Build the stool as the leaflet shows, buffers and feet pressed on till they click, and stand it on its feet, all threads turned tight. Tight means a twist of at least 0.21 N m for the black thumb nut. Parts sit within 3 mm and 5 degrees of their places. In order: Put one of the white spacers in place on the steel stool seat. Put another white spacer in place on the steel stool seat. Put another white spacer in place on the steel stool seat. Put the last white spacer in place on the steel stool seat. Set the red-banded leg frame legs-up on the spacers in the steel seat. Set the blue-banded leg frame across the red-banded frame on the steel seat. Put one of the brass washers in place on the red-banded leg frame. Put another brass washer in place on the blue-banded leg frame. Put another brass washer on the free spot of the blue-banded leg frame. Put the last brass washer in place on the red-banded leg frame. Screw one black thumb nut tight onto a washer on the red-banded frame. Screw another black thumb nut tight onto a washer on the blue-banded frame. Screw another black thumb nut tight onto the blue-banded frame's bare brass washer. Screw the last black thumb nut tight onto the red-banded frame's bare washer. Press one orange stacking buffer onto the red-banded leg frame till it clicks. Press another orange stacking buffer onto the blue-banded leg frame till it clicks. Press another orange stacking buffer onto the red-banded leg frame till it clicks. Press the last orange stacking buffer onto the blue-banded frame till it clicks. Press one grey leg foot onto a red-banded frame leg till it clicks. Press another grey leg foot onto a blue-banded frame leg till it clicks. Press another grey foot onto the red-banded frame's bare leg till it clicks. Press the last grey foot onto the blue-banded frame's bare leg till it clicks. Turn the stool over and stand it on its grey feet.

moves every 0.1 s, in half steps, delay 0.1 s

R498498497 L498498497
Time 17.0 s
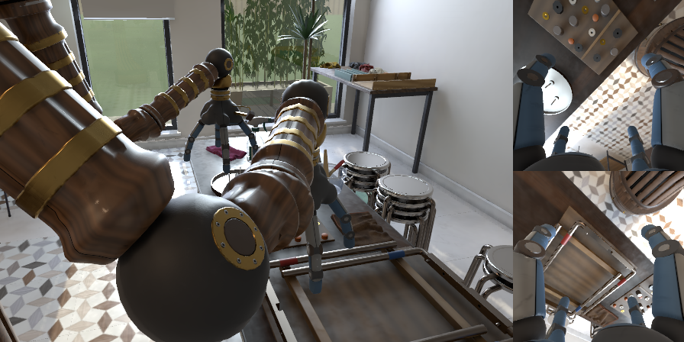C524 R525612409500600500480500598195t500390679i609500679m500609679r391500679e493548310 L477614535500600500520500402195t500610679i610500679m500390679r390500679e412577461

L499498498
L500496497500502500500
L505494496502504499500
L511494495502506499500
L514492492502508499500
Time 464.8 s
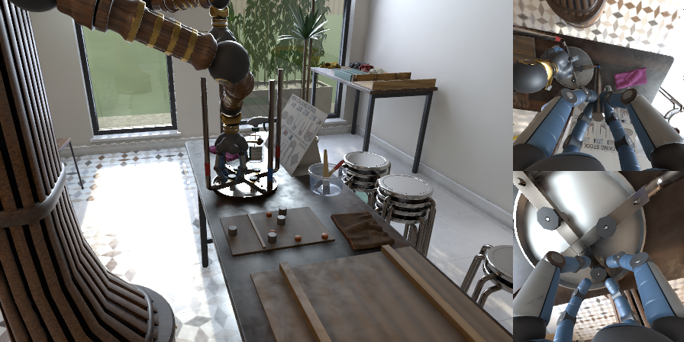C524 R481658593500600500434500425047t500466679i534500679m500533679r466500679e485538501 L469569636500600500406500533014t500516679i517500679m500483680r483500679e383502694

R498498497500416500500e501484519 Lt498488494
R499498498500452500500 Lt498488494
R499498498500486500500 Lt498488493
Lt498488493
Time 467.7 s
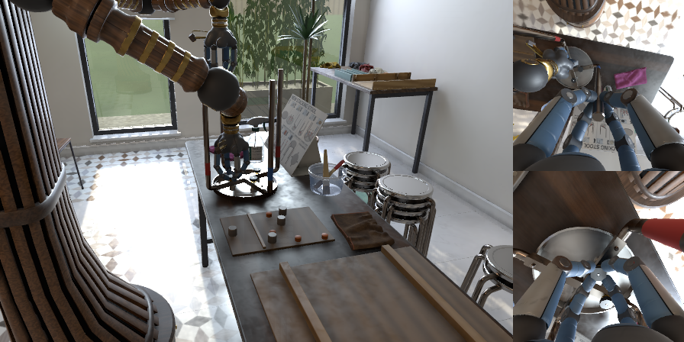C524 R481658593500600500466500594023t500479677i521499677m501522677r479501677e479554494 L469569636500600500406500533014t500516679i517500679m500483680r483500679e383502694

Rt500516490i477503486m497477486r522496487 Lt498488493
Rt500514492i480503488m497480489r519496489 Lt498488493
Rt500516490i477503486m497477486r522496487 Lt498488493
Rt500512493i482502490m498483490r517497490 Lt498488493
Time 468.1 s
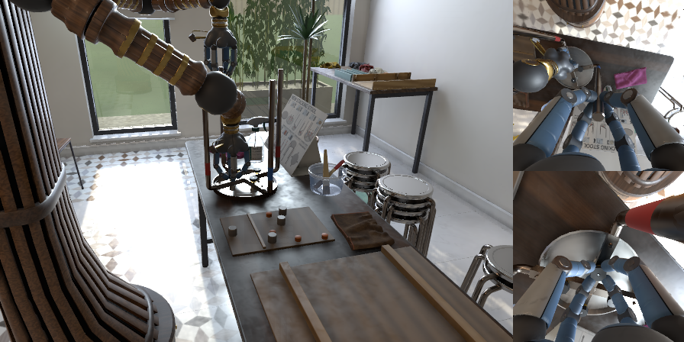C524 R481658594500600500481500598024t500478678i522499678m501522677r478500677e477556494 L469569636500600500406500533014t500516679i517500679m500483680r483500679e383502694

R498496497500496500500t500504498i495501497m499495497r505499497 Lt498488493r517500490
R498496497500490500500t500499500i501500500m500501500r499500500 Lt498488493
R499496498500482500500t500499500i501500500m500501500r499500500 Lt498488493
R499496498500466500500t500498500i501500500m500501500r499500500 Lt498488493
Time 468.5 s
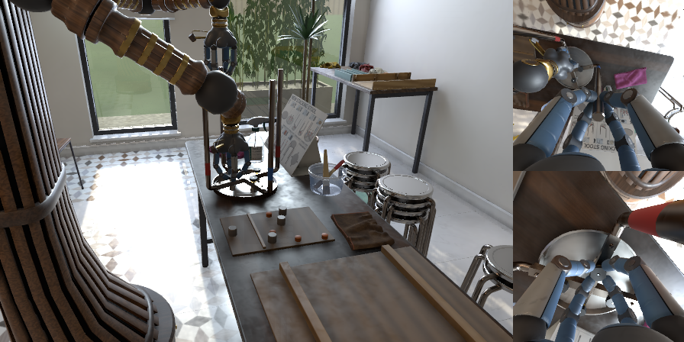C524 R481658594500600500473500596028t500476678i524499678m500524678r476500678e478555494 L469569636500600500406500533014t500516679i517500679m500483680r483500679e383502694

R498496497500440500500t500498499i502500499m500502499r498500499e513476511 Lt498488493
R498498497500416500500t500494500i506500500m500507500r494500500 Lt498488493
R499498498500406500500t500491500i510500500m500510500r491500500e514470512 Lt498488493
R496498498500406500500t500493501i508500501m500508501r492500501 Lt498488494
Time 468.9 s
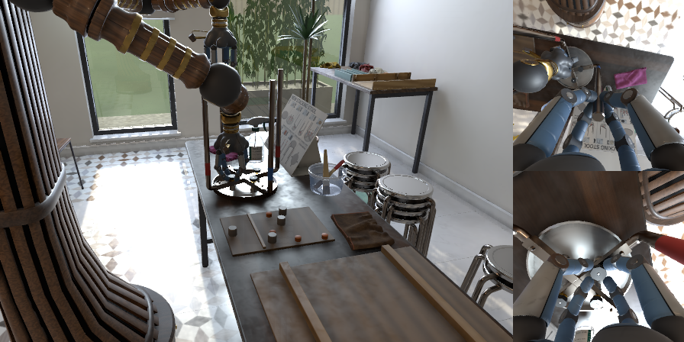C524 R481658593500600500430500572037t500472678i528500678m500528677r472500678e480551495 L469569636500600500406500533014t500516679i517500679m500483680r483500679e383502694

R499498498500406500500i504500501m500504501r496500501e512472516 Lt498488494
R499498498501406502500 Lt498488493
R500498497501408502500e509474516 Lt498488493
R499498496500406500500 Lt498488493
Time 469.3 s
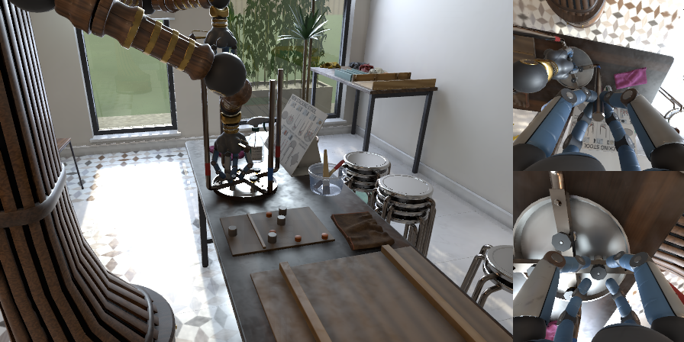C524 R481658594500600500400500507048t500466679i534500679m500534678r466500679e483545498 L469569636500600500406500533013t500516679i517500679m501483680r483500679e383502694

R498498497500406500500 Lt498488493
R498498497500406500500e506478518 Lt498488493
R499498498500406500500 Lt498488493
R499496498500406500500 Lt498488493
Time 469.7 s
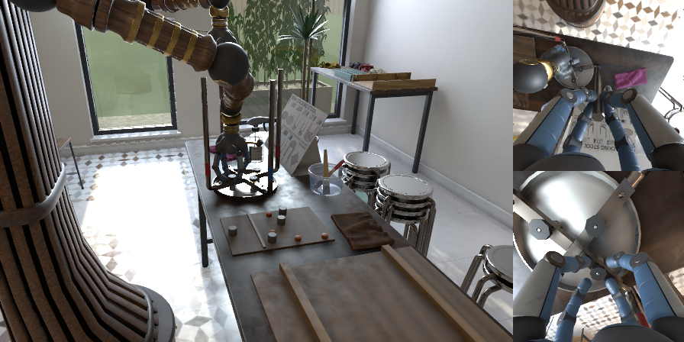C524 R481658593500600500421500438048t500466679i534500679m500534678r466500679e485539501 L469569636500600500406500533014t500516679i517500679m501483680r483500679e383502694

R498498497501406502500e503482515 Lt498488494m499518490
R499498498501416502500 Lt498488494
R499496498500452500500 Lt498488493
R498498497500486500500 Lt498488493
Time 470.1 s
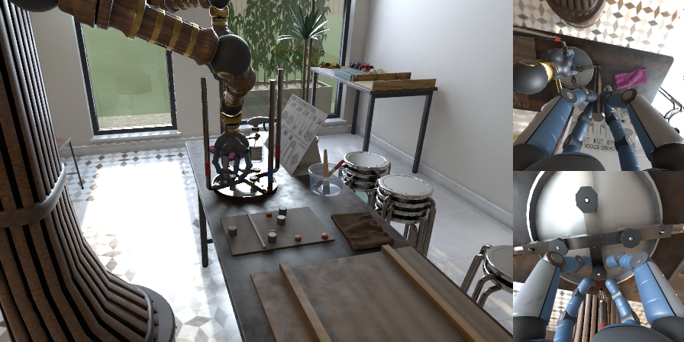C524 R481658594499600500477499403048t500466679i534500679m500534678r466500679e486534503 L469569636500600500406500533014t500516679i517500679m500483680r483500679e383502694

Lt498488493
Lt498488493
R499498498t500503500i497500500m500498500r503500500 Lt498488493
R499498498502504499500t500509500i491500500m500492500r508500500 Lt498488493
R499498498502510499500t500512500i488500500m500489500r512500500 Lt498488493
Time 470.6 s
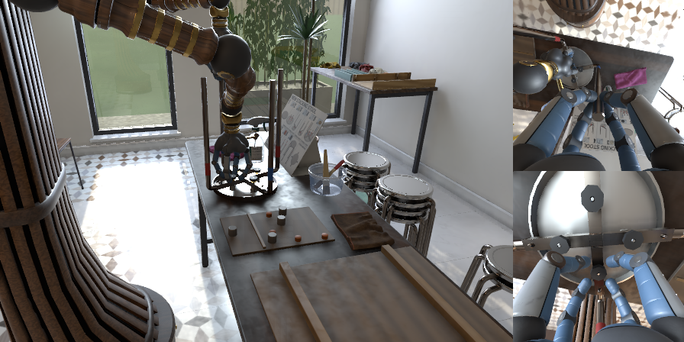C524 R481658593499600500477500403047t500467679i533500679m500534678r467500679e486535503 L469569636500600500406500533014t500516679i517500679m500483680r483500679e383502694

R498498497500520500500t500510500i489500500m500488500r511500500 Lt498488494
R498498497500532500500t500505500i494500500m500495500r505500500 Lt498488494
R498498497500550500500t500502499i496501498m500498499r502500499e496510501 Lt498488493
R498500497500566500500t500510494i484502491m499486492r514499492 Lt498488493
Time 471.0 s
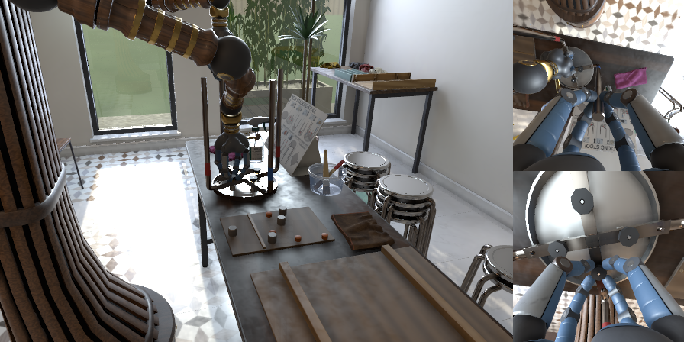C524 R481658594500600500462500407028t500477680i524499681m501525680r476500680e486536502 L469569636500600500406500533014t500516679i517500679m500483680r483500679e383502694

R499500498500572500500t500518490i474502484m499476486r525499485 Lt498488493
R498498497500574500500t500521487i469502480m499471482r530499481e493516497 Lt498488493
R498496497500574500500i469502480m498472482 Lt498488493
R498496497500574500500r528497482 Lt498488493
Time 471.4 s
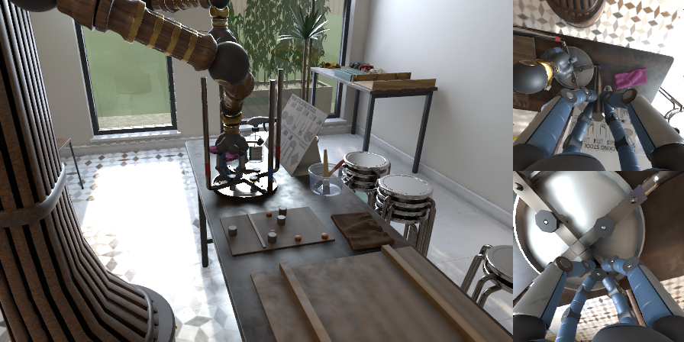C524 R481658594499600500420500440023t500479678i522498679m502522678r479501678e485539501 L469569636500600500406500533013t500516679i517500679m500483680r483500679e383502694

R498496497500574500500i469504480m496473482e494518495 Lt498488493
R498496497500572500500r528496482 Lt498488494
R498496497500572500500 Lt498488494
R498496497500574500500e490518497 Lt498488493
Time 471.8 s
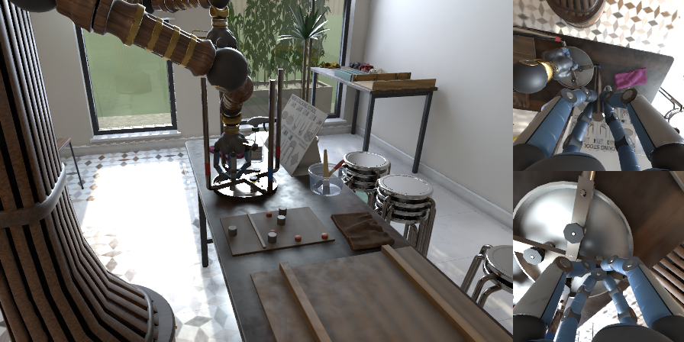C524 R481658594500600500400500492023t500479678i522497679m503522677r479502678e484543499 L469569636500600500406500533014t500516679i517500679m500483680r483500679e383502694

R498496497500576500500i469506480m494473483r527494482 Lt498488493
R498496497500574500500 Lt498488493i487500493
R498496497500574500500 Lt498488493
R498496497500576500500i469507480m493473483r527492483e490518500 Lt498488493
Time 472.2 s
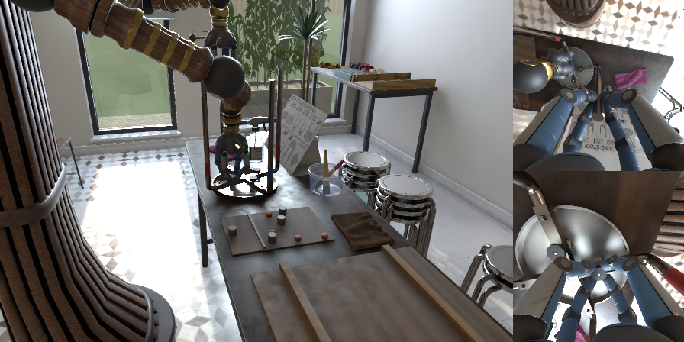C524 R481658594500600500412500547023t500479678i522497679m503522677r480503678e482547496 L469569636500600500406500533013t500516679i517500679m500483680r483500679e383502694

R499496498500576500500 Lt498488493
R499496498500570500500i469510480m490473483r526489483 Lt498488494
R499496498502552499500 Lt498488494
R498498497500486500500t501520488i469512480m487473483r526487483 Lt498488493
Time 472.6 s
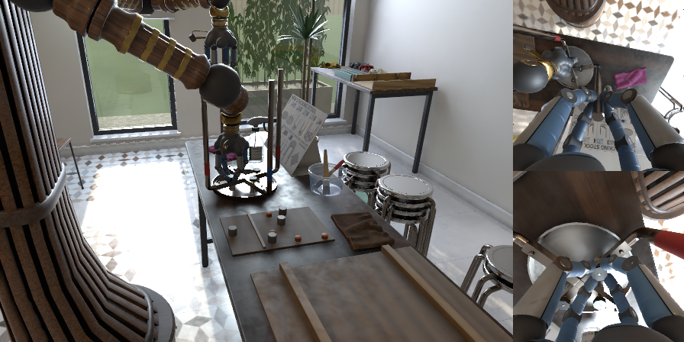C524 R481658593500600500449500586023t500479678i522495679m506522677r480504677e480552495 L469569636500600500406500533013t500516679i517501679m501483680r483500679e383502694

L498498497t498488493
Lt498488493
Lt498488493
Lt498488494
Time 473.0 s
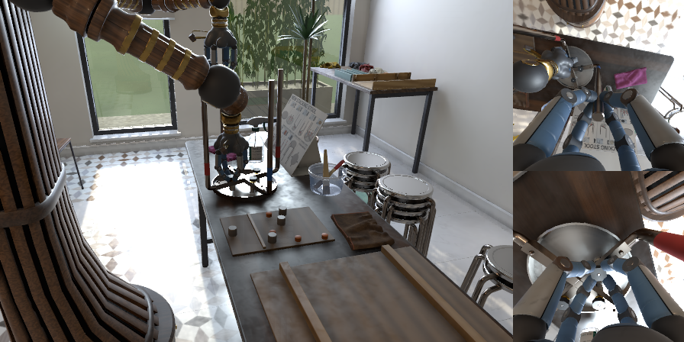C524 R481658593500600500443500582023t500479678i521498678m502522678r479502678e480552495 L469569636500600500406500533013t500516679i517500679m501483680r483500679e383502694

Rt501514492i477505487m496480489r521493488 Lt498488493
Rt500504498i493502497m498494497r506497497 Lt498488493
R499496498t500499500i501500500m500501500r499500500 Lt498488493r517500491
Rt500499500i501501500m499501500r499500500 Lt498488493
R499500498t500499500i501501500m499501500r499499500 Lt498488493
Rt500498499i501501499m499502499r498499499 Lt498488493
Rt500493500i506501499m499506500r493499500 Lt498488493
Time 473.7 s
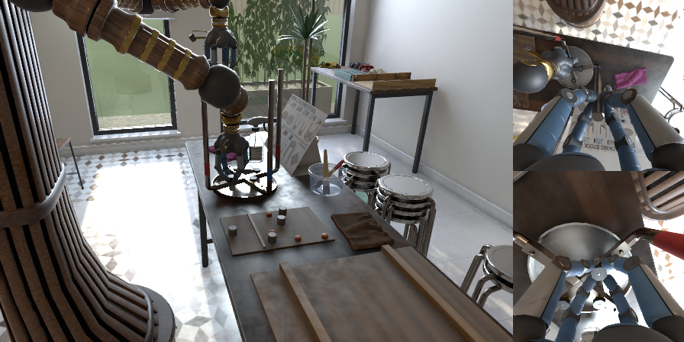C524 R481658593500600500444500583028t500477679i524497679m503524678r477502678e480552495 L469569636500600500406500533013t500516679i517500679m501483680r483500679e383502694

Rt500492500i509502499m498509500r492499500 Lt498488493
Ri507502500m498506501r494499501 Lt498488493
R498492497i503502501m498502501 Lt498488493
R498470497r498499501e510484500 Lt498488493
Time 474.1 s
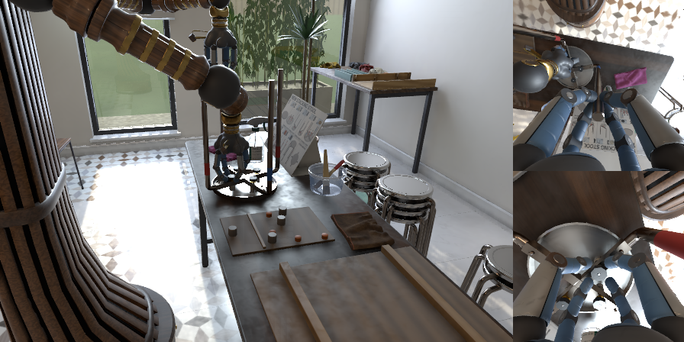C524 R481658593500600500444500583043t500469678i532499678m501532678r470501678e479552495 L469569636500600500406500533013t500516679i517500679m501483680r483500679e383502694

R504450499e516474498 Lt498488493
R522440504e517470503 Lt498488493
R537444503e515472504 Lt498488493
R549478482e512484489 Lt498488493
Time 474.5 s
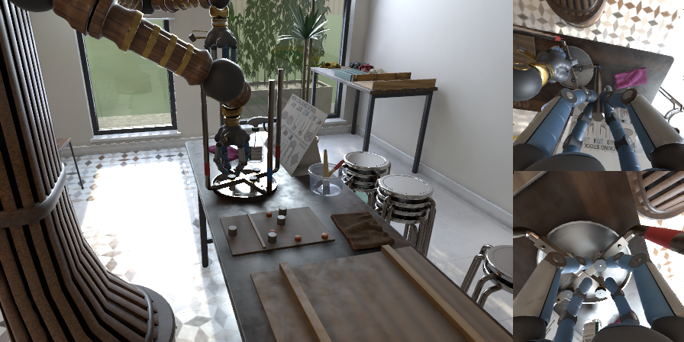C524 R483649594500600500444500583043t500468678i532500679m500531679r468500679e483547494 L469569636500600500406500533014t500516679i517500679m501483680r483500679e383502694

R546510455e507500465 Lt498488494
R516514422e507508428 Lt498488494
R486504399502500499500e509508403 Lt498488494i487499493
R475498390e506506395 Lt498487493i486499492m499519489r518500490
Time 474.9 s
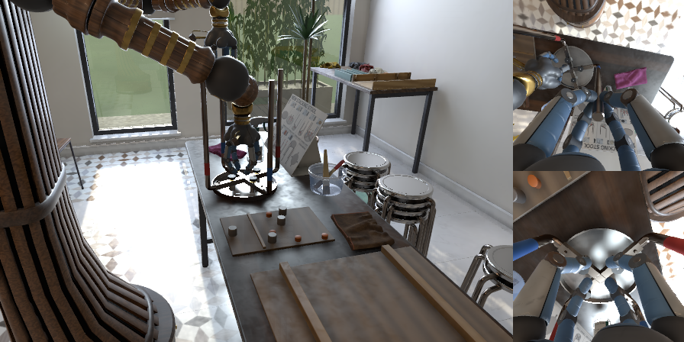C524 R491648585500600500444500583043t500468678i532500679m500531679r468500679e485546485 L469569636500600500406500533014t500516679i517501679m501483680r483500679e383502694

R473498391e499504400 Lt498488493i487499493m499518490r517501491
R480500394e497500404 Lt498488493
R495500393e495494407 Lt498488493
R522502398e494488416 Lt498488493
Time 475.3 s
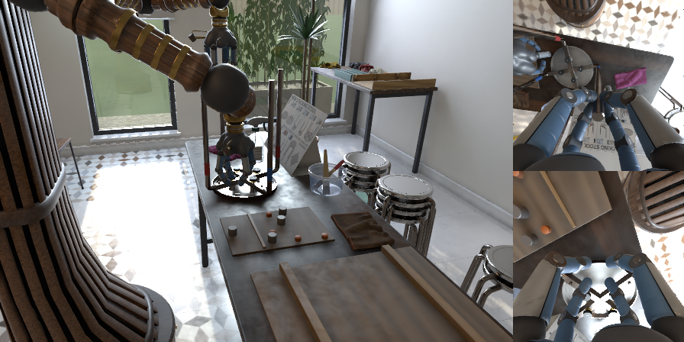C524 R486648561501600501444500583043t500468678i532500679m500531679r468500679e486547460 L469569636500600500406500533013t500516679i517500679m501483680r483500679e383502694

R552502408498498501500e496482429 Lt498488493
R572502419e498478445 Lt498488493r517500490
R582504429e500478458 Lt498488493
R588504437 Lt498488493
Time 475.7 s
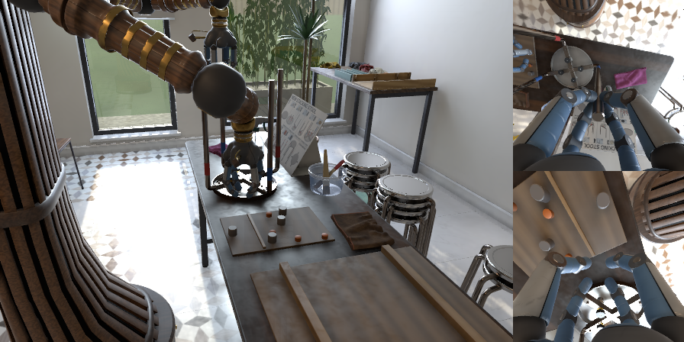C524 R499649539500600501443500582043t500468678i532500679m500531679r468500679e485542440 L469569636500600500406500533014t500516679i517500679m501483680r483500679e383502694

R591502442 Lt498488493
R594502445 Lt498488493
R596502448500498500500 Lt498488493
R595504451e507488507 Lt498488494
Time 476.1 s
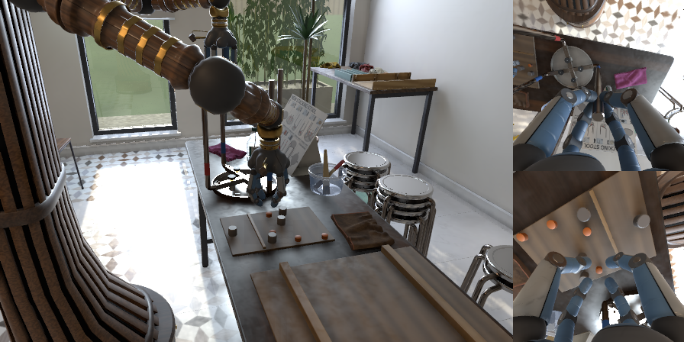C524 R517650528500600500443499582043t500468678i532500679m500531679r468500679e484539436 L469569636500600500406500533014t500516679i517500679m501483680r483500679e383502694

R595506451e509488513 Lt498488494
R595506451 Lt498488493
R594510452 Lt498488493
R589514453 Lt498488493
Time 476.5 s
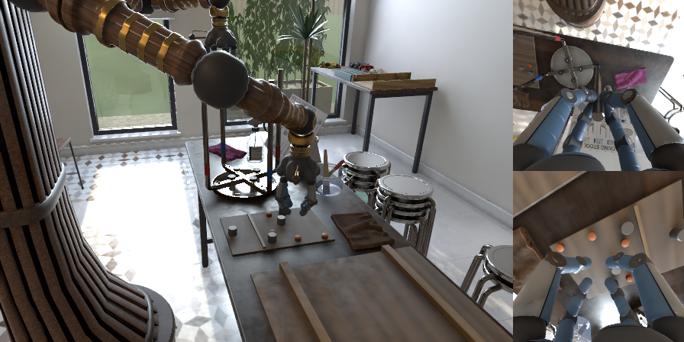C524 R539651517499600500442499582043t500468678i532500679m500531679r468500679e486537438 L469569636500600500406500533014t500516679i517500679m501483680r483500679e383502694

R581518459 Lt498488493
R561524468 Lt498488493
R535526480499498496500 Lt498488493
R513516491 Lt498488493
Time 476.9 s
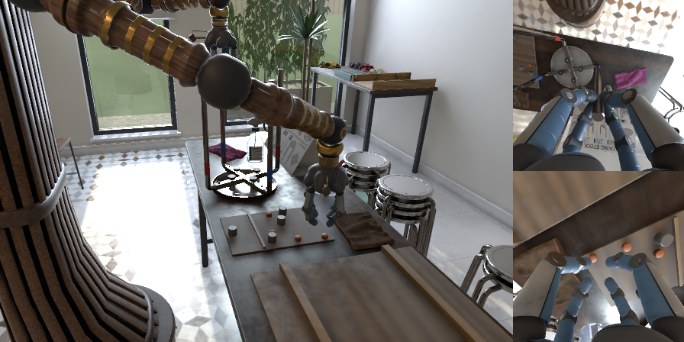C524 R558657508499600501442499582043t500468678i532500679m500531679r468500679e487541447 L469569636500600500406500533014t500516679i517500679m501483680r483500679e382502694

R500504497 Lt498488493
Lt498488493
Lt498488494
Lt498488494
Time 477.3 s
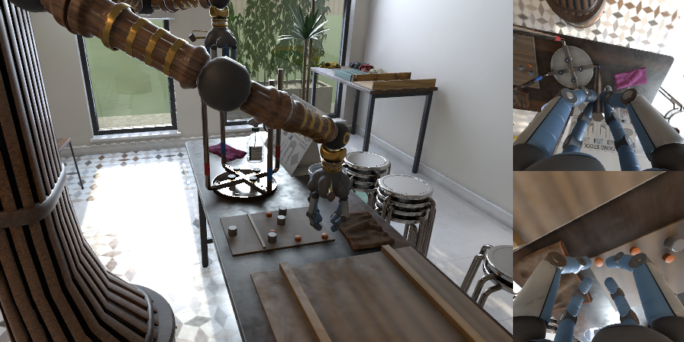C524 R559658507500600500442500581043t500468678i532500679m500531679r468500679e487541447 L469569636500600500406500533014t500516679i517500679m501483680r483500679e382502694

Lt498488493
Lt498488493
R498498501 Lt498488493
Lt498488493
Lt498488493
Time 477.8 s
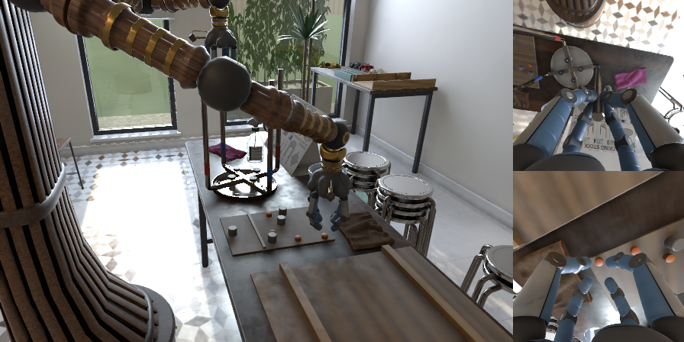C524 R559658508500600500442500581043t500468678i532500679m500531679r468500679e487541447 L469569636500600500406500533014t500516679i517500679m501483680r483500679e382502694

Lt498488493r517501491
Ri499500500r501500500 Lt498488493
R499500498t500504501i494500500m500495500r505500500 Lt498488493
R499504498e504500519 Lt498488493
R499504498t500505500m500495500r505500500 Lt498488493
R499504498t500505498i492500497m500492497r508500497 Lt498488493
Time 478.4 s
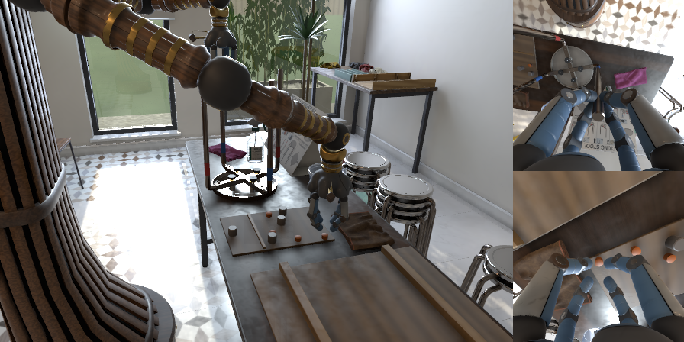C524 R560659508500600500442500581035t500473679i527500679m500527679r473500679e487540448 L469569636500600500406500533014t500516679i517500679m501483680r483500679e382502694

Rt500513494i481500491m500482491r519500491 Lt498488493
Rt500500501i501500500m500501500r499500500 Lt498488493
Rt500496502 Lt498488493
Lt498488493
